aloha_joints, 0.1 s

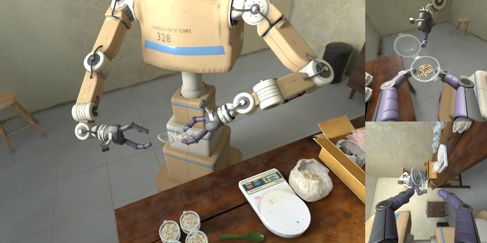R joints 62 4 -95 22 -22 81 -142, 442 7 894, -21 98 -5, 1 -5 -100, 50, tips 0 -33 146, 0 33 147. L joints 22 51 -35 116 -45 -4 140, 378 133 892, 33 -80 -51, -92 -38 0, 40, tips 0 27 146, 0 -29 146. Torso joints 497. Camera 897 426 1458, -66 -38 -65, -42 90 -10
[0.381, 0.887, -0.614, 2.028, -0.792, -0.073, 2.439, 0.31, 0.000, 0.027, 0.146, 0.000, -0.029, 0.146, 1.079, 0.076, -1.662, 0.386, -0.380, 1.407, -2.480, 0.39, 0.000, -0.033, 0.146, 0.000, 0.033, 0.147, 0.497]

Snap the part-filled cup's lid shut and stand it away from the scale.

[0.434, 0.883, -0.640, 2.030, -0.869, 0.002, 2.418, 0.20, 0.000, 0.018, 0.143, 0.000, -0.015, 0.143, 1.076, 0.072, -1.662, 0.376, -0.372, 1.407, -2.475, 0.40, 0.000, -0.034, 0.146, 0.000, 0.033, 0.147, 0.497]
